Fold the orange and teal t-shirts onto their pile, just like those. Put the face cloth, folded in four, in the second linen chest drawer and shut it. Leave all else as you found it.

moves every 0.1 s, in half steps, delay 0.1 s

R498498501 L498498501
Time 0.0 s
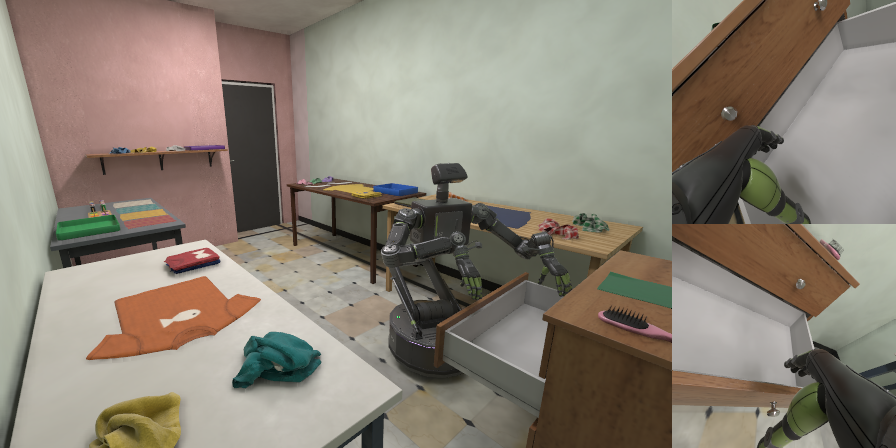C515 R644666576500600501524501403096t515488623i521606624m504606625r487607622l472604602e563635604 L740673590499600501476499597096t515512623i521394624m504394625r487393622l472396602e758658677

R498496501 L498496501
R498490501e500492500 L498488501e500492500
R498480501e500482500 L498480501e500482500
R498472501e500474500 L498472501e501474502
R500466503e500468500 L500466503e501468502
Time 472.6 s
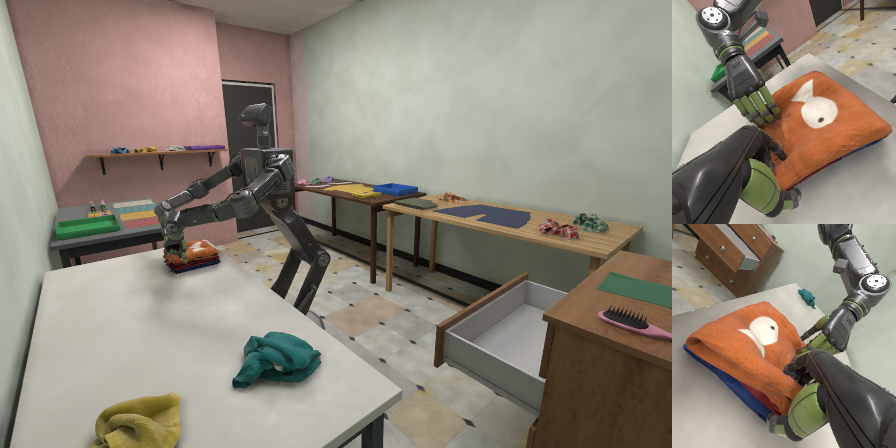C515 R309631618503599485567487427048t515515625i521578625m504576625r488580621l473582610e304574713 L330630587509600503567496426027t515484624i515426625m507457575r490460566l479461560e412563559

R498442511511508505500m500499499e482462506 L512450496498506511500i500501500
R499434513508508504500i500502500m500503500e483462510 L516440495497506512500i500497500
R499426516506508505500i500504501m500505501 L520430493494506512500i500496500
R497428520506506508500 L522428493491506509500
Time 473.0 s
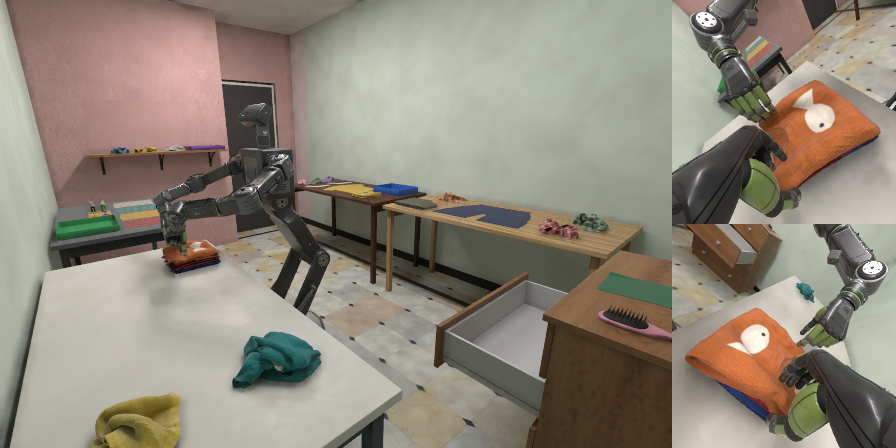C515 R308619621499600492563494423046t515515625i521576625m505576624r488580621l473582610e300566715 L332619585501600500564499423027t515483624i515426625m507457575r490460566l479461560e417559555

R494426519504506509500i500502500 L522428493493506508500
R491432519505506506500 L521430495493504508500e527462486
R493440518505504506500 L519436496495504506500
R497460512 L515456497496504505500i500499500
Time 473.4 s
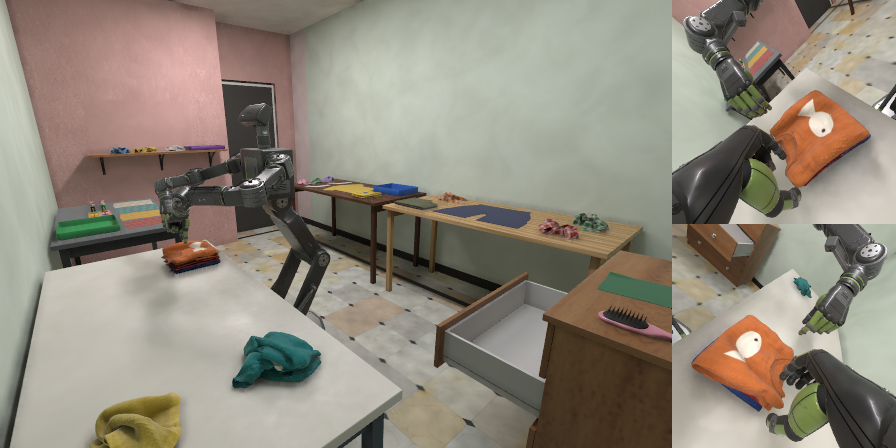C515 R306605625493600496560500420049t515515625i521579625m504579625r488580621l473582610e297558719 L336604583495600495561499421028t515483624i515424625m507457575r490460566l479461560e424552552

L507480500
hold
R501498502
hold
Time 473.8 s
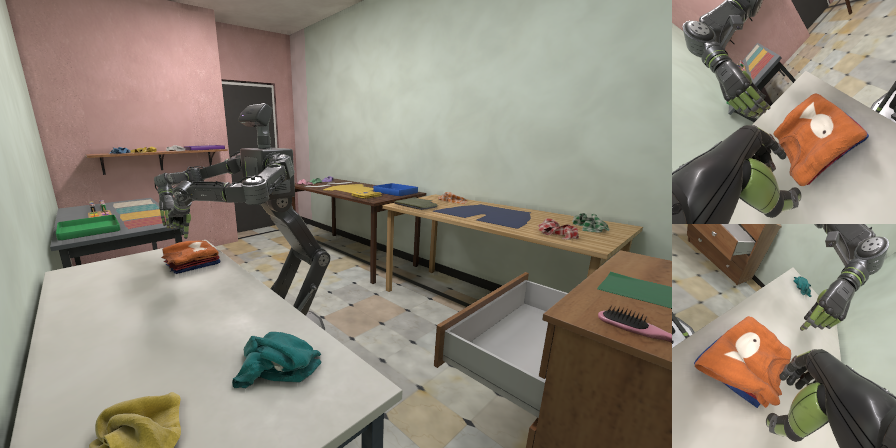C515 R305601626492600496560502420049t515515625i521579625m504579625r488580621l473582610e296555720 L337600583493600494560499420028t515483624i515423625m507457575r490460566l479461560e427549551

hold
R501498502
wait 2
R502512493499500498500t500503500i500498500m500498500r500498500l500499500
R504528485498498497500t500512500i500488500m500488500r500488500l500490500
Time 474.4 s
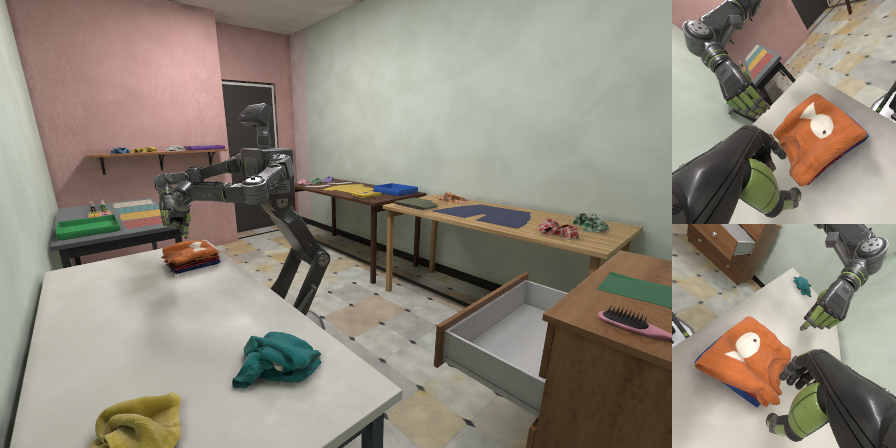C515 R305601626492600496560502420049t515515625i521579625m504579625r488580621l473582610e296555720 L337600583493600494560499420028t515483624i515423625m507457575r490460566l479461560e427549551

R505540479498496497500t500512500l500490500
R508544477496496498500t500512500i500488500m500488500r500488500l500490500
R507546475496496498500t500511500i500488500m500488500r500488500l500489500
R507544475496494495500t500503500i500497500m500498500r500494500l500492500
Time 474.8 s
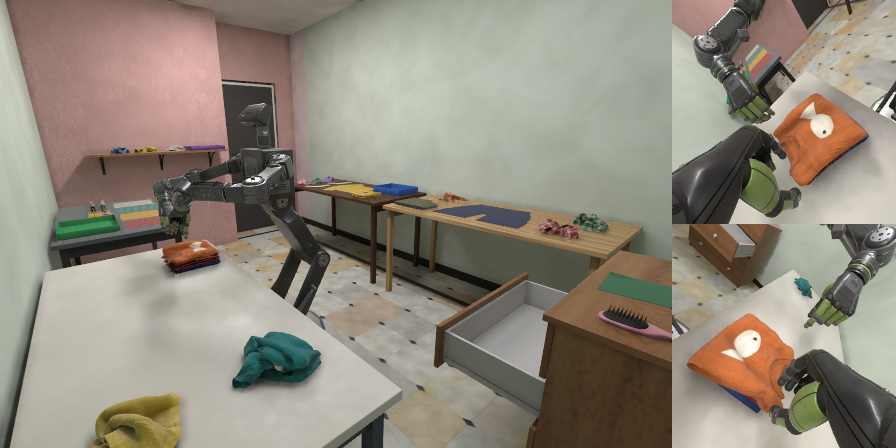C515 R306609621495600494562499421025t515527625i521567625m504567625r488568622l473571610e298560716 L337600583493600494560499420028t515483624i515423625m507457575r490460566l479461560e426549551

R505540479496496495500t501510497i500495499m500497499r500494500l500492499
R505532484496498498500t500504500i500497500m500496500
R503518490497498500500t501511496i500493498m500495498l500497500
Rt502522491i499487495m500493497
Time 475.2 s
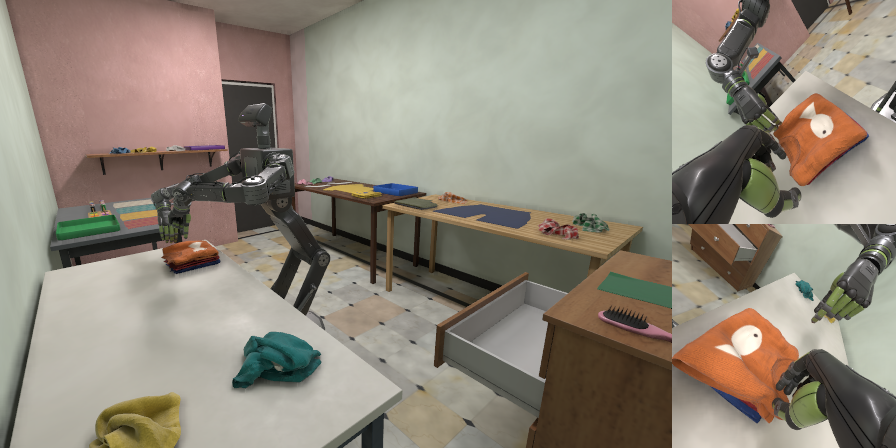C515 R307618616498600492564495423008t516536623i521559625m504561625r488559622l472561609e300565711 L337600583493600494560499420028t515483624i515423625m507457575r490460566l479461560e426549551

Rt500503499i500498499m500499499
Rt501508497i500495499m500498500
R501500502t500501500i500498500m500500501
R501516502t499492503i500504501m500503502e500500493
